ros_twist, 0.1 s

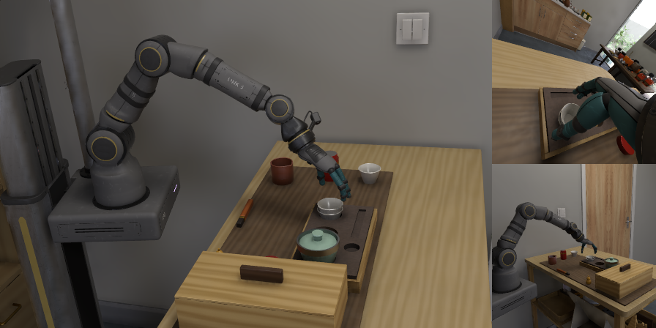R 608 -134 101, 22 14 -96, 58 -81 2, 76, tips 13 -5 104, 18 84 105, 3 83 105. Base. Camera 576 -1406 767, -12 90 -42, 99 9 -8

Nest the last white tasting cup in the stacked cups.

twist: {linear: {x: 0.089, y: 0.195, z: -0.008}, angular: {x: 0.06, y: -0.05, z: 0.22}}
gripper: {position: 0.077}
thumb: {thumb_x: 0.000, thumb_y: 0.000, thumb_z: 0.000}
index: {index_x: 0.000, index_y: 0.000, index_z: 0.000}
middle: {middle_x: 0.000, middle_y: 0.000, middle_z: 0.000}
cmd_vel: {linear: {x: 0.000, y: 0.000}, angular: {z: 0.00}}
